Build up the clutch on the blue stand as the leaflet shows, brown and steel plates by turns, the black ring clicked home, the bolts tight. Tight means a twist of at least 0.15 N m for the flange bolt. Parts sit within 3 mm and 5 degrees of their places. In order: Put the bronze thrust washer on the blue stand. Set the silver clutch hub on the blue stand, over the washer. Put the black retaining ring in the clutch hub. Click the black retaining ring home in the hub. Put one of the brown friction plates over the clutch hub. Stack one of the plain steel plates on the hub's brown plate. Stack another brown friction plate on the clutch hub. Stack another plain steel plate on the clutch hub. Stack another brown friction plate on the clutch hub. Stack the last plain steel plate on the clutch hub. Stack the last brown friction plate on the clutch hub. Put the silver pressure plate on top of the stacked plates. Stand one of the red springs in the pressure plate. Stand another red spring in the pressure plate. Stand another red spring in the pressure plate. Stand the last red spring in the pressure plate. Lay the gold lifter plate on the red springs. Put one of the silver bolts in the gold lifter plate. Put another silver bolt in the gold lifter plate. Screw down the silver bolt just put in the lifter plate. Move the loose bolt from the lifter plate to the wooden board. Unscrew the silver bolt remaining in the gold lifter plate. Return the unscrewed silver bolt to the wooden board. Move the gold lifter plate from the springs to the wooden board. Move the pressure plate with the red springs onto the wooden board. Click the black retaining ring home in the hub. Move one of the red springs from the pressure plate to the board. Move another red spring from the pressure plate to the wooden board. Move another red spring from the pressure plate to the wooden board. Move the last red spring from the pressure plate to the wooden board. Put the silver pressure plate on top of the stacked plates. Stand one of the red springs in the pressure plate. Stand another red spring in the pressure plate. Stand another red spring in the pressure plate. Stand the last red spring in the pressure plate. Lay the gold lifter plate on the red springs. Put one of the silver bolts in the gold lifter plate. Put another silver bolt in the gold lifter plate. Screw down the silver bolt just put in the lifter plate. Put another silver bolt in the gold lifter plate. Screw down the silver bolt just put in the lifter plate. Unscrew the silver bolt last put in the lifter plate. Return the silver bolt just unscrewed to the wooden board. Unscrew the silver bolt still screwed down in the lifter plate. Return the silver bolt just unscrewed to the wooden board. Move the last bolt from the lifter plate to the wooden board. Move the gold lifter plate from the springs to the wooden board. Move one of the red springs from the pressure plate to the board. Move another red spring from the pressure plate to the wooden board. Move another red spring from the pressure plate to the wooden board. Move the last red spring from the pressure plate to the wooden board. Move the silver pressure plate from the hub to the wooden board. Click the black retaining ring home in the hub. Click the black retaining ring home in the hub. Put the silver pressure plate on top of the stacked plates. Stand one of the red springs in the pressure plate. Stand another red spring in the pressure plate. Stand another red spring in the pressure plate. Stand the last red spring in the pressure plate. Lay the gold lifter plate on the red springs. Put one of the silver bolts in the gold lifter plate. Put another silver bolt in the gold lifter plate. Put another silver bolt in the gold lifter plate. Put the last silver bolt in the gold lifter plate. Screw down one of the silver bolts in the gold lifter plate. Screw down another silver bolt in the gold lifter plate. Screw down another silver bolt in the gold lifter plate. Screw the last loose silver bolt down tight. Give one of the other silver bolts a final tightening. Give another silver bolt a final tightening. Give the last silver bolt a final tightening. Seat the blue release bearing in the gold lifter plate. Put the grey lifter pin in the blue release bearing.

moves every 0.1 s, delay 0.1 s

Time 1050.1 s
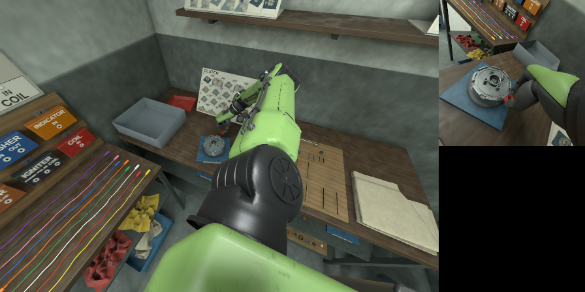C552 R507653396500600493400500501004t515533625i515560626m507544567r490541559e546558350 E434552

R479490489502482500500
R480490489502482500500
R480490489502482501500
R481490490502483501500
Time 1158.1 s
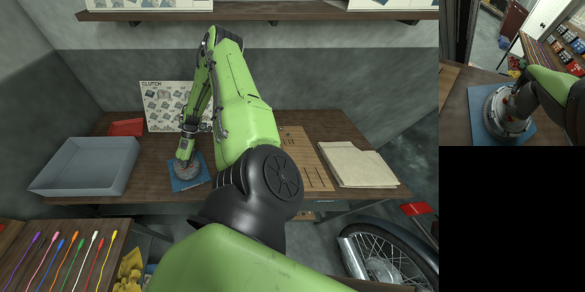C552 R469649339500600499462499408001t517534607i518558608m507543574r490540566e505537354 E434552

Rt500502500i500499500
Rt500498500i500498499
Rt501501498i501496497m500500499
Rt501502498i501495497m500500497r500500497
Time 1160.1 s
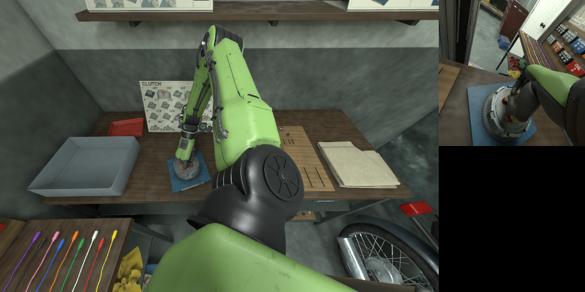C552 R469649339500600499462499408000t518534606i519555608m507544563r490542557e505537354 E434552

Rt497498500i502504500m500500503
Rt494499500i506501500m500500503r500500502
Rt492501500i508497500r500500502
Rt493502500i506497500m500500502
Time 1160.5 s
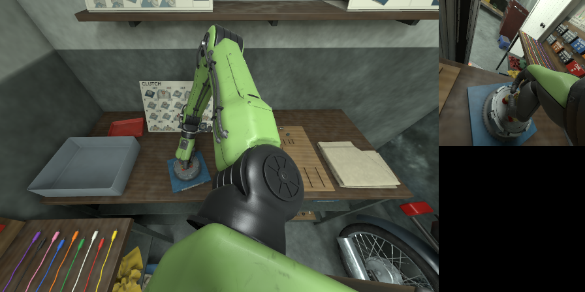C552 R469649339500600499462499408003t515533606i522559608m507544567r490541560e505537354 E434552

Rt497503500i501496500
Rt502505499i497494498r500500501
Rt505507498i495492497m500500501
Rt506505499
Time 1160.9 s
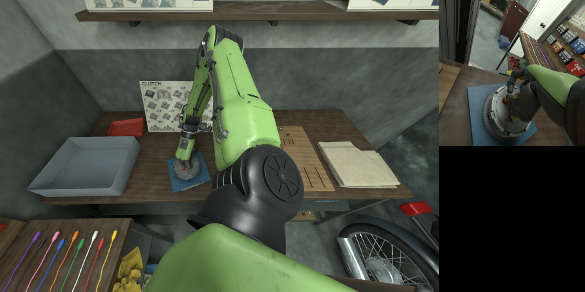C552 R469649339500600499462499408000t509536606i526554608m507544569r490541561e505537354 E434552

Rm500500501r500500501
hold
Rt505504498i496495497
Rt505505497
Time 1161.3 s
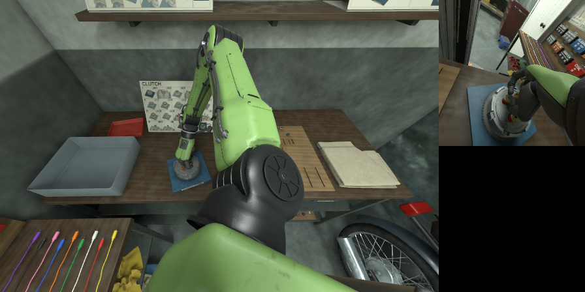C552 R469649339500600499462499408000t512536607i525553609m507544570r490541562e505537354 E434552

Rt505505497i496495497
Rt505505497m500500501
Ri498494497
Rt505506497
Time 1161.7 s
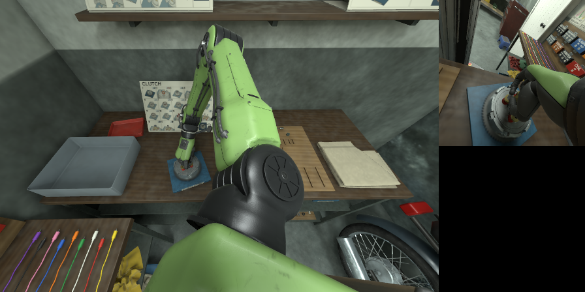C552 R469649339500600499462499408000t516535607i521554609m507544570r490541562e505537354 E434552

Rt502499499i499500499
Ri499503499
Rt501498499i499505500
Rt499498500i501504500
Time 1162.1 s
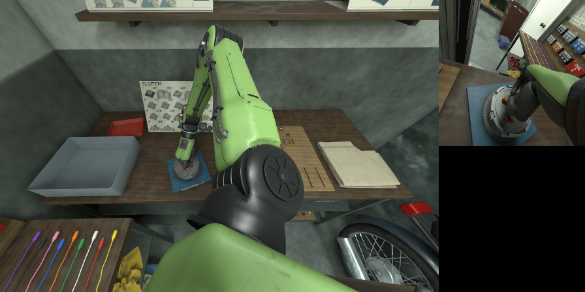C552 R469649339500600499462500408000t519534606i519555608m507544571r490541562e505537354 E434552

Rt495499500i505502500
Rt491500500i508498500
Rt490501500i507497500
Rt494502500i503496500r500499501
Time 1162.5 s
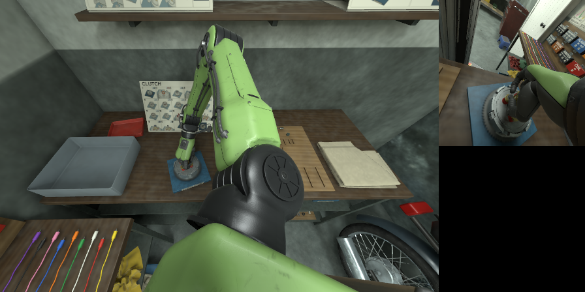C552 R469649339500600499462499408003t514533606i523559608m507544571r490541562e505537354 E434552

Rt500504500i499494499
Rt505507499i497492498
Rt506508498i496492497
Rt505504499i496495498
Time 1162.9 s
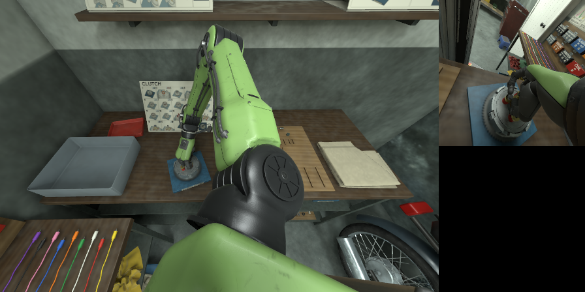C552 R469649339500600499462499408000t510537606i526553608m507544571r490540563e505537354 E434552

Rt505504498i496495497
Rt505504498
Rt505505497i497495496
Rt506505497
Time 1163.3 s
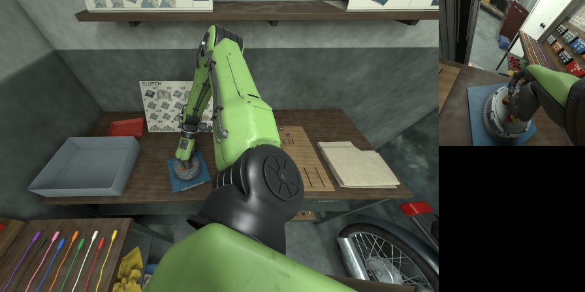C552 R469649339500600499462499408000t513536607i524553609m507544571r490540563e505537354 E434552

R500500500i497495496
Rt505505496i497495496
hold
Rt504506497
